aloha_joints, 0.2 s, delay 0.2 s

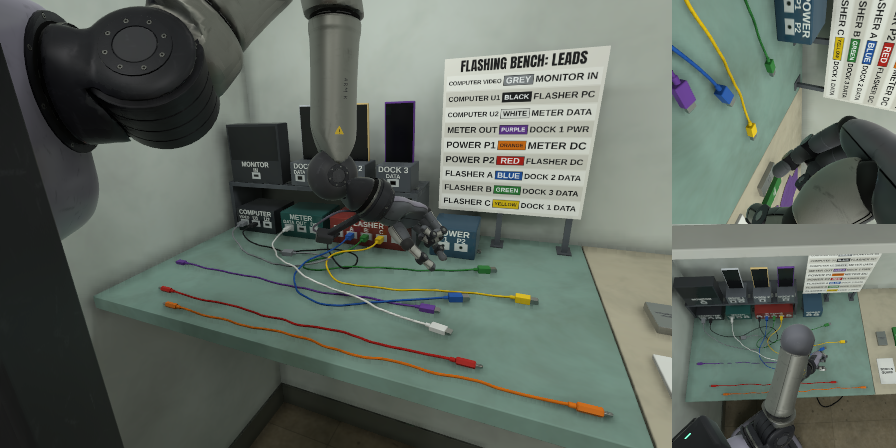R joints 147 35 -48 142 27 60 -47, 157 -485 123, -51 -47 -72, 68 -73 0, 16, tips 13 20 104, 13 59 105, 5 37 62, -8 34 55. Torso joints 810. Base. Camera -330 -268 362, 94 -13 -33, -16 -99 -5
[2.560, 0.618, -0.840, 2.485, 0.463, 1.052, -0.826, 0.20, 0.013, 0.020, 0.104, 0.013, 0.059, 0.105, 0.005, 0.037, 0.062, -0.008, 0.034, 0.055, 0.810, 0.000, 0.000, 0.000]

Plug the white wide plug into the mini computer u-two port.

[2.400, 0.785, -0.710, 2.382, 0.458, 1.160, -0.818, 0.19, 0.013, 0.020, 0.104, 0.013, 0.059, 0.105, 0.005, 0.036, 0.061, -0.008, 0.033, 0.055, 0.810, 0.000, 0.000, 0.000]
